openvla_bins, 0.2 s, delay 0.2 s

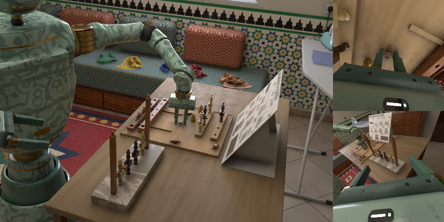R -330 58 906, 84 15 51, 40 45 -80, 110. L 61 47 1499, -6 88 46, -98 -13 12, 27. Base. Camera 752, 6 -89 -46

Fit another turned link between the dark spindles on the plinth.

128 128 128 128 128 128 255 128 128 128 128 128 128 0 128 128 128
